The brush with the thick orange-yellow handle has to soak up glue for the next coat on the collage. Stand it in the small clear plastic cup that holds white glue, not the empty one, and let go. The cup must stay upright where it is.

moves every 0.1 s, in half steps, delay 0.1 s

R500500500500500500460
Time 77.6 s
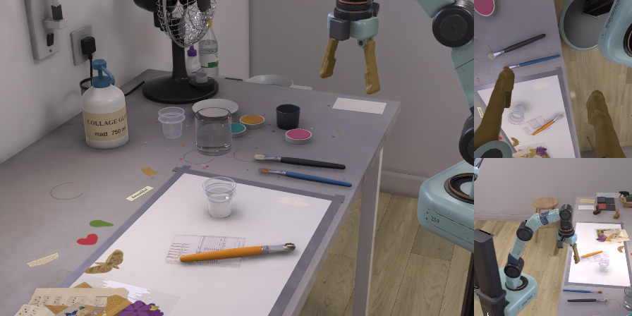C527 R553612552500600500565500424100e594578535

R496502494499494502460
R486508486499488504460
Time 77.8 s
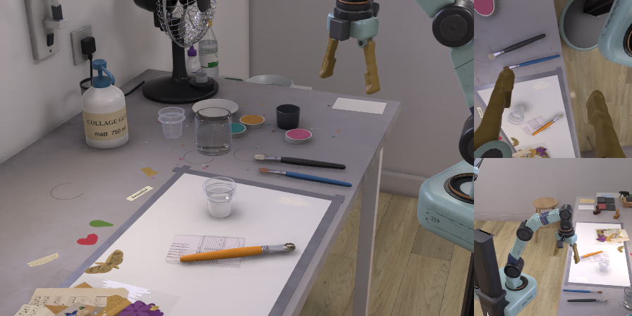C527 R553613552500600500565500424100e594578535

R470518470499474508500
R454528451500456513500
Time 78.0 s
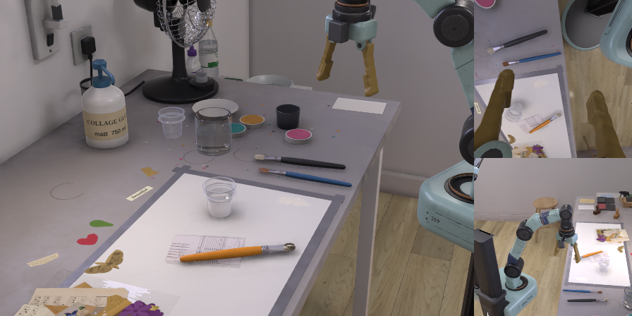C527 R551614550498600500569501428099e594578534

R442534437502440518460
R434540429503432520468
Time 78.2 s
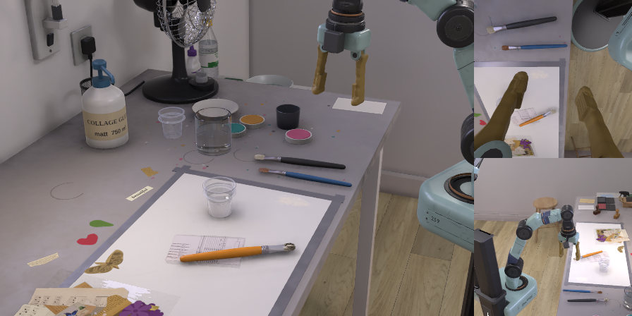C527 R545617544494600499582505442055e595578533

R429542426505428521500
R428544423507424522500
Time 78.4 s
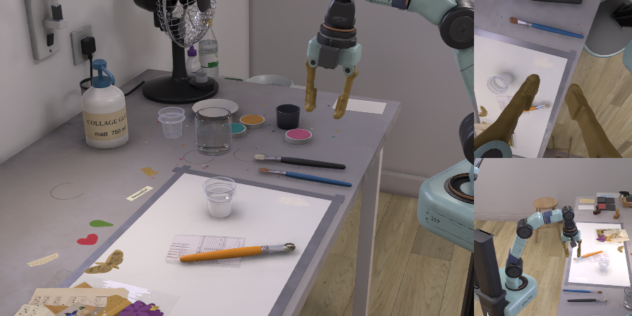C527 R538622536487599499593512465036e595578530

R430544424512424521500
R433544427513424522500
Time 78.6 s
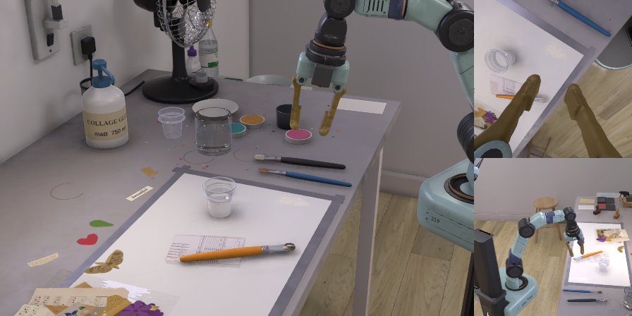C527 R531626528481598498598519493036e593578528

R434542429515424523500
R435542432518424521500
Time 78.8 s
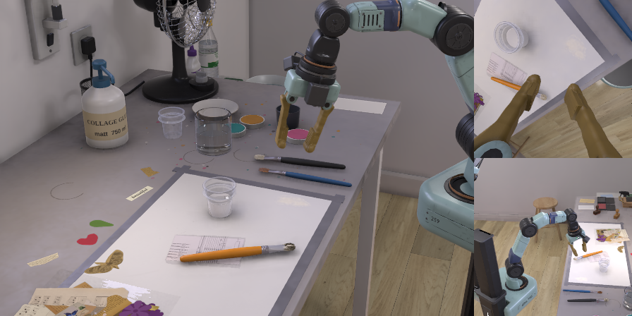C527 R524631520474597497594526521036e590579526

R436542435520424520500
R438542435521424518500
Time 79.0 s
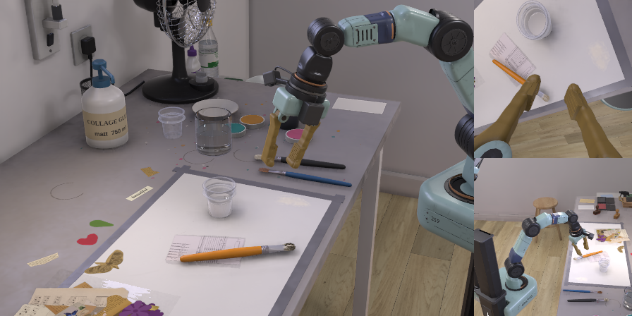C527 R517636513469595496583529548036e587581524

R439542438524426517500
R443542439527426518500
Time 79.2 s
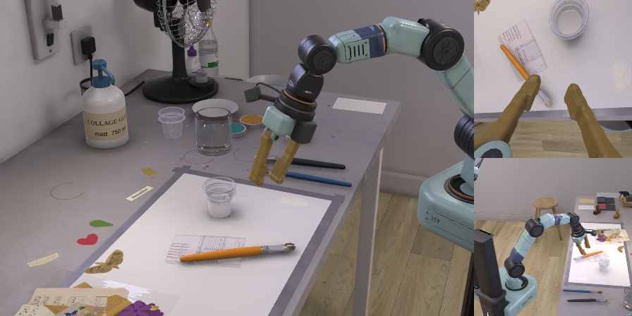C527 R511640506465593495565528571036e582584521

R444542442527426518500
R446540442528426516500
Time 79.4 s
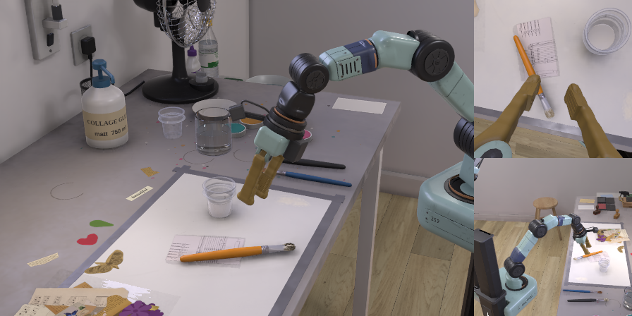C527 R505645500460592495542523588036e578587518

R453538449529432513500
R458534457528440510500
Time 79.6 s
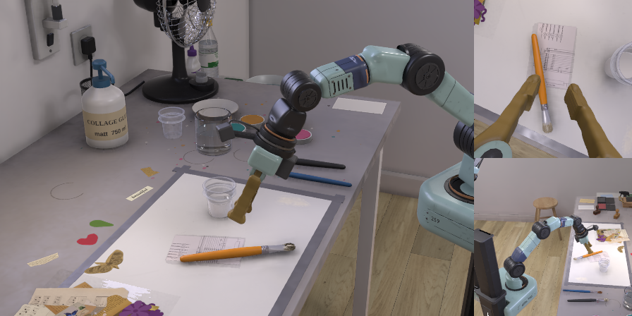C527 R499649494458590493516515598036e574592515

R469526468521452507500
R480516480514468507500
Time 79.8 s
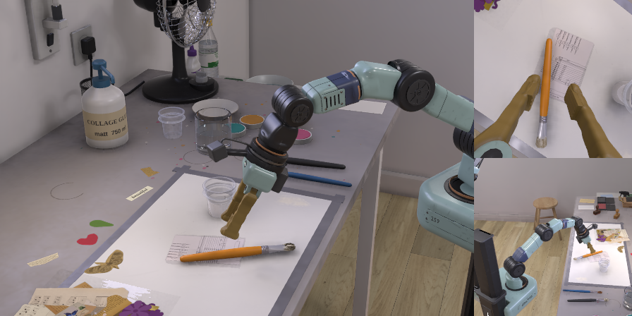C527 R495653490456590494496505600036e570598512

R489506490507484505500
R495502496
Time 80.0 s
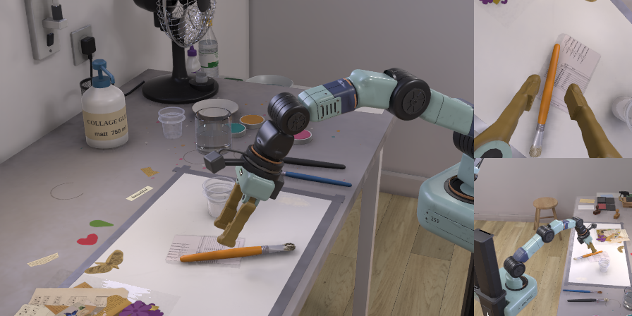C527 R494654488455589493486500599036e568601511

R498502499500498500500
hold
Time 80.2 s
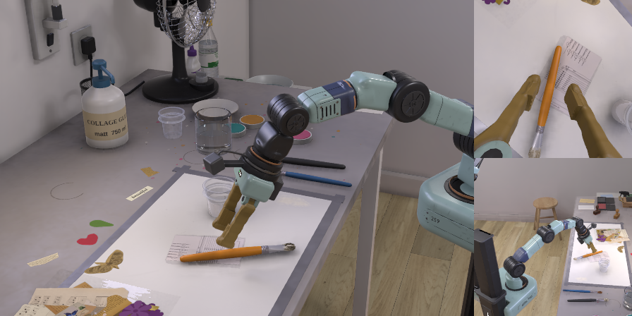C527 R493654488455589493485500599036e568602510

hold
R500510500
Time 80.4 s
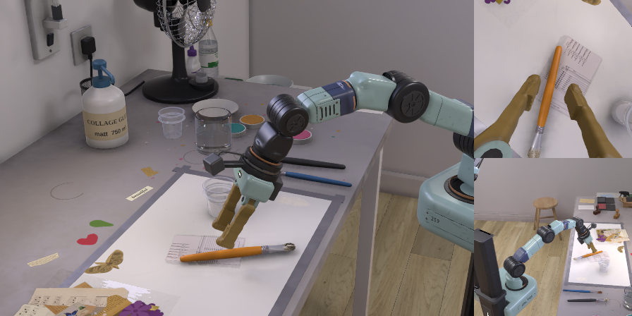C527 R493654488455589493484500599036e567602510

R498528499
R497540497
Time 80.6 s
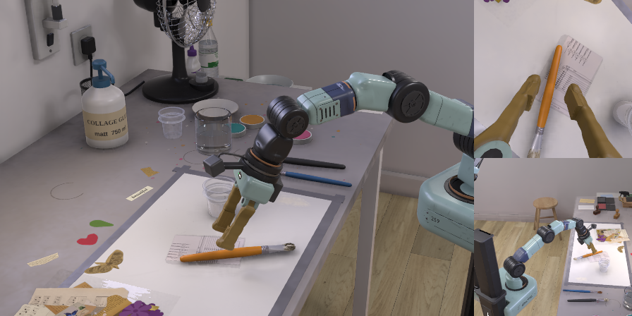C527 R493656488455589493484500599036e567602510

R499540497
R500532500
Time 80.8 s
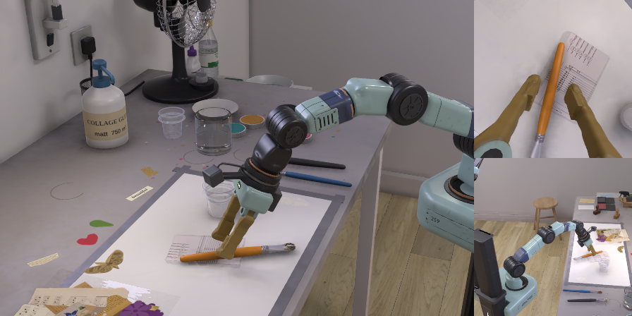C527 R493661487455589493484500599036e567603510

R500522500
R500512500
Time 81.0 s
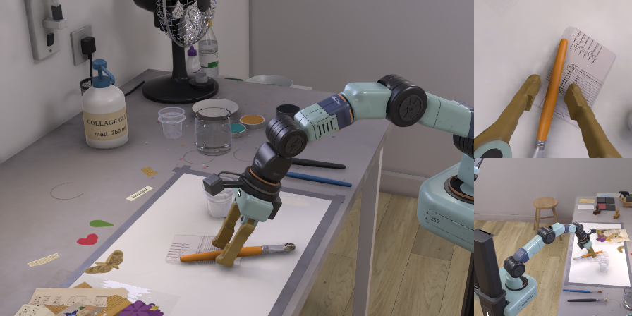C527 R493663488455589493484500599036e567604510

hold
hold
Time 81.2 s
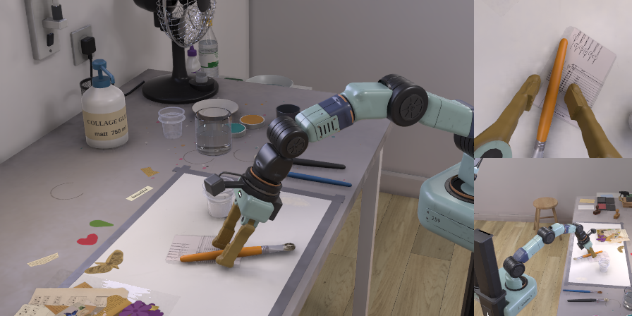C527 R493664488454589493484500599036e567604510

R500510500501500498490
R500510500501500498490
R500510500501500498490
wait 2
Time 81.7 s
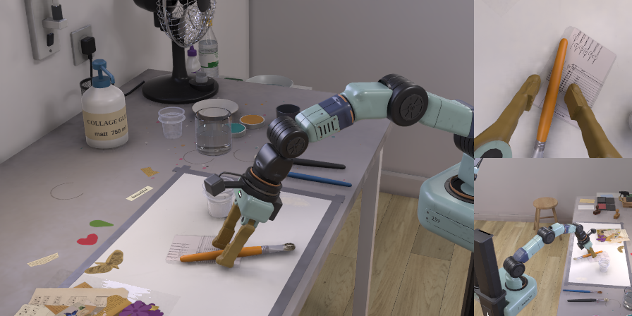C527 R493664488454589493484500599036e567604510

R498510499501500498490
R498510499501500498490
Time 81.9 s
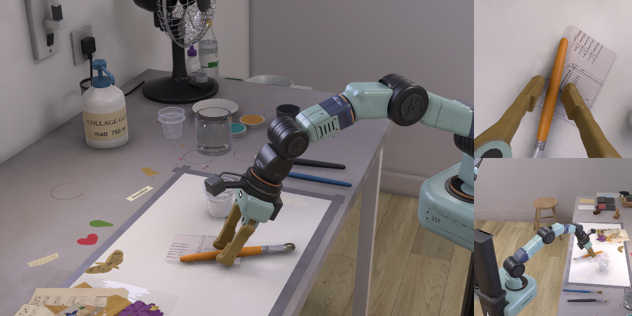C527 R493664488454589493484500599027e567604510

R498510499501500498490
R497508501501500498491
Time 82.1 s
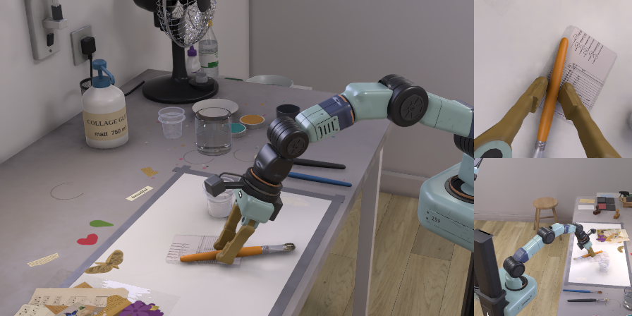C527 R493664487455589493484500599017e567604510

R497508501500500500493
R497504501500500500493
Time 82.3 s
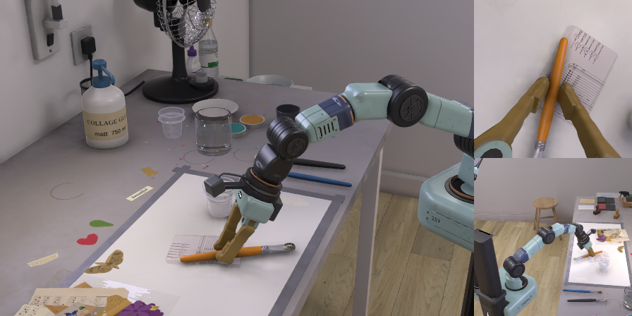C527 R493664487455589493484500599014e567604510

R497488501500502500493
R496468505499504504500
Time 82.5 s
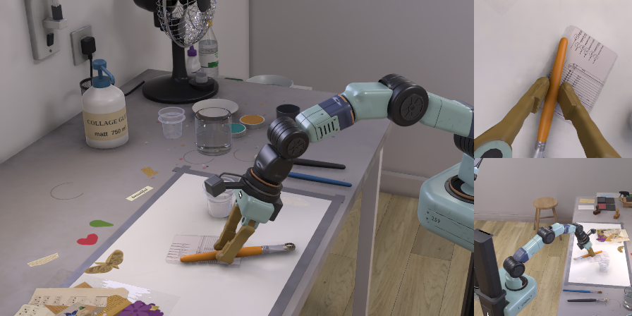C527 R493664487455589493484500599014e567604510

R494440511497508514500
R491422520498514523500
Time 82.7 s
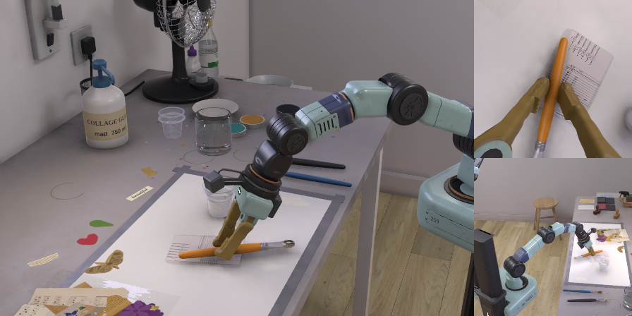C527 R493661488454588493485500599013e567602510

R489424526499516527500
R487432531500518530500
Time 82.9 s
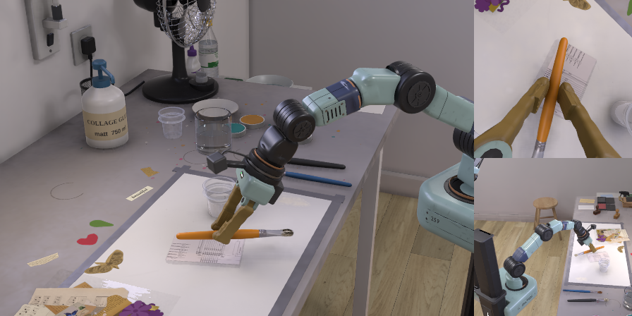C527 R492653490446584494490500600013e571597511

R485438537500518530500
R481442542500518530500
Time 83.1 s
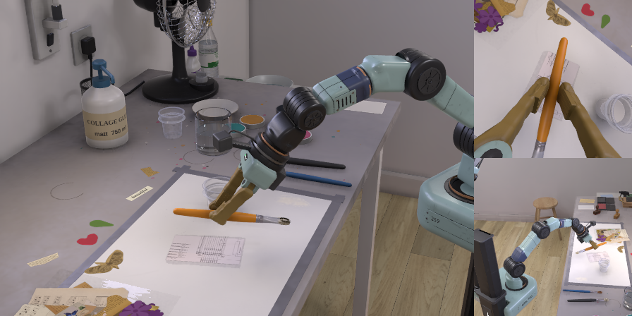C527 R490645493437578498496500600013e574592513

R480448548502520530500
R480450550504520531500
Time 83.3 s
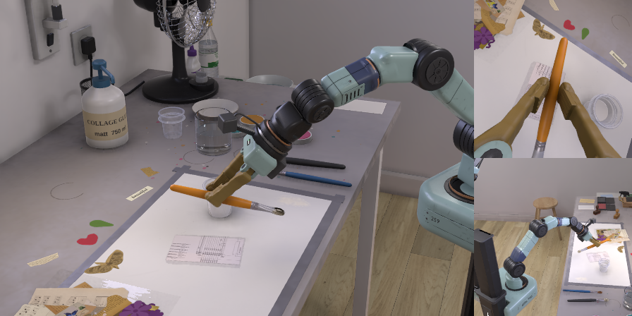C527 R489639498429571502503500600013e577589514

R480452550504520531500
R479456552504520529500
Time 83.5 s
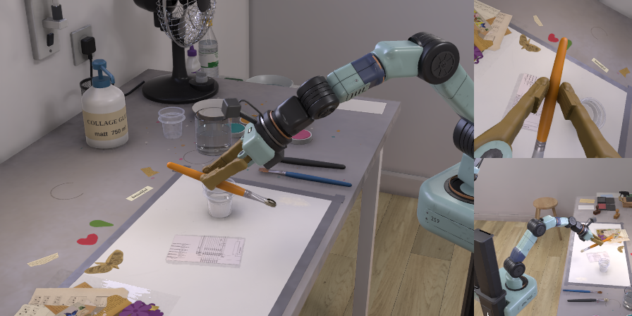C527 R487634503422562508510500599013e579587515

R478462556506518530500
R479466558508518531500
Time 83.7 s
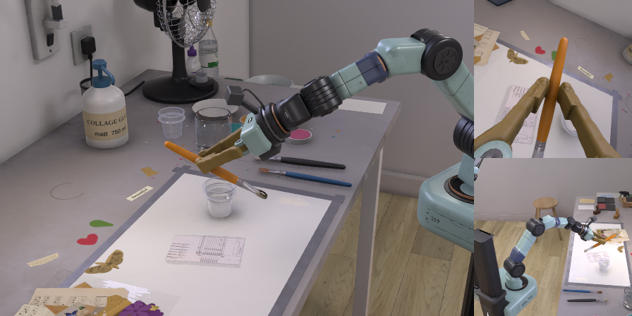C527 R484629508417553514517500599013e580586516

R480468556508520531500
R480472555508520531500
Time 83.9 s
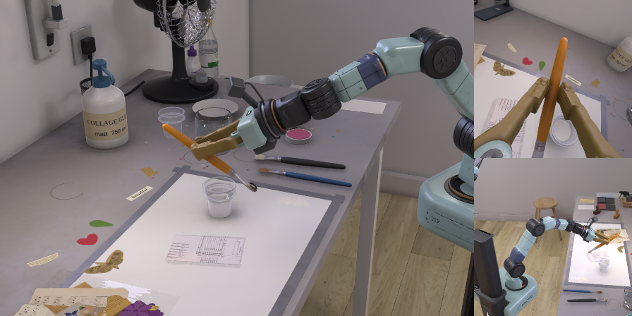C527 R482626515413544521523500597013e580586517

R481478553509518529500
R482482551511518529500
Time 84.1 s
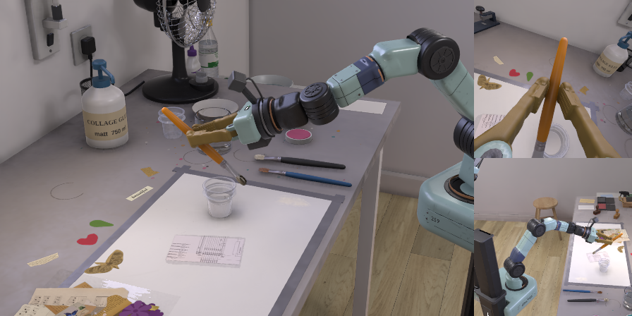C527 R480623521410533529530500595013e579587518

R483486547511518527500
R486490540510516525500
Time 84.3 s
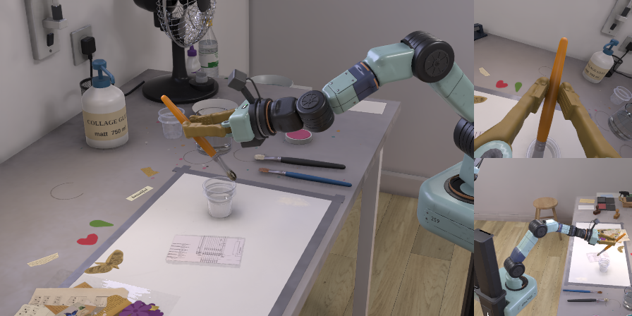C527 R478621526409523536536500593013e577588518

R492496527508512520500
R496498516506508513500
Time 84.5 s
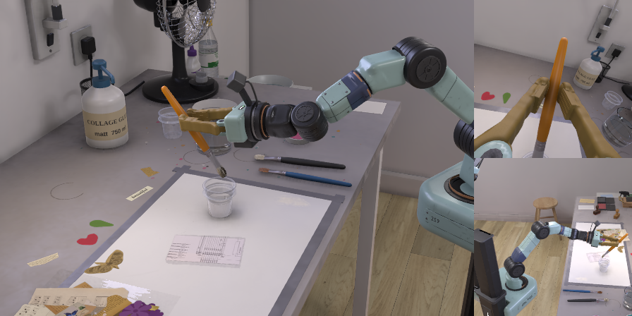C527 R476620531410513542542500591013e574591518

hold
R499500502
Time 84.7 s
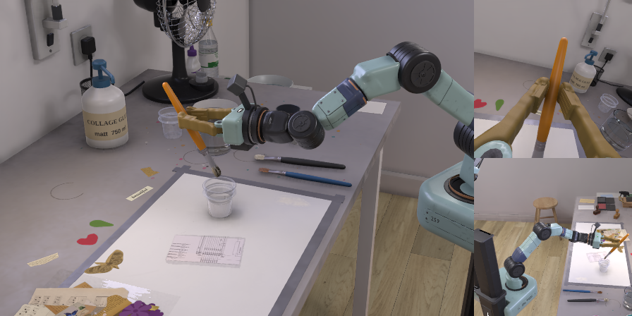C527 R476619532411507545545500589013e573592517

hold
hold
R503514497
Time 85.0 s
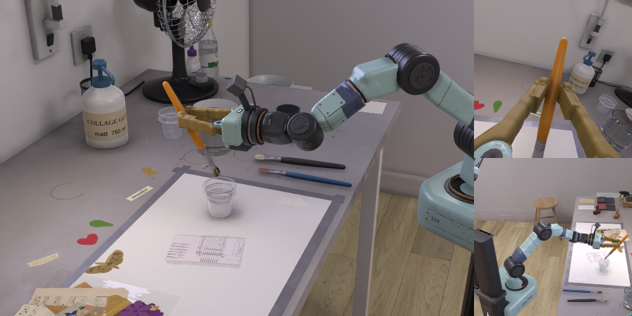C527 R476619533411507545545500589013e573593517

R506530494
R511544493
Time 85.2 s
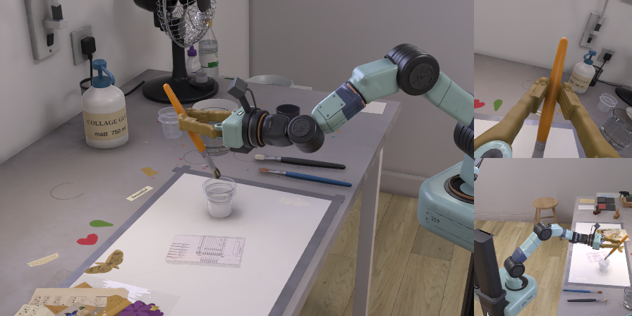C527 R476621532411506545545500589013e572593517

R513550494
R513548494
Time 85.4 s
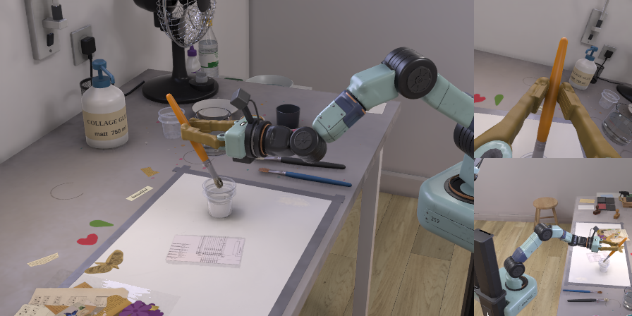C527 R478626531411506545545500589013e571594516

R510544495
R508534496
